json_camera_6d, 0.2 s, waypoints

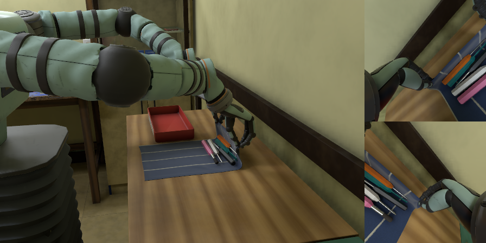R 142 54 825, 4 95 32, 99 -8 13, 0, tips 14 37 103, 18 48 105, 3 45 104. L 114 -6 1000, 4 95 32, -99 8 -13, 0, tips 11 -33 105, 16 -42 105, 3 -41 106. Base. Camera 1191, -3 -95 -32
{"right": {"position": [0.142, 0.054, 0.825], "rotation": [-0.153, -0.314, 0.937, 0.987, -0.084, 0.134], "gripper": 0.000, "thumb": [0.014, 0.037, 0.103], "index": [0.018, 0.048, 0.105], "middle": [0.003, 0.045, 0.104]}, "left": {"position": [0.114, -0.006, 1.000], "rotation": [0.149, 0.315, -0.937, -0.988, 0.082, -0.130], "gripper": 0.000, "thumb": [0.011, -0.033, 0.105], "index": [0.016, -0.042, 0.105], "middle": [0.003, -0.041, 0.106]}, "base": [0.000, 0.000, 0.000]}

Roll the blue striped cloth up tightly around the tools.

{"right": {"position": [0.132, 0.045, 0.822], "rotation": [-0.153, -0.317, 0.936, 0.987, -0.084, 0.133], "gripper": 0.000, "thumb": [0.014, 0.043, 0.100], "index": [0.017, 0.041, 0.102], "middle": [0.003, 0.044, 0.104]}, "left": {"position": [0.093, -0.015, 0.997], "rotation": [0.150, 0.316, -0.937, -0.988, 0.080, -0.131], "gripper": 0.000, "thumb": [0.014, -0.048, 0.099], "index": [0.017, -0.032, 0.102], "middle": [0.004, -0.037, 0.103]}, "base": [0.000, 0.000, 0.000]}
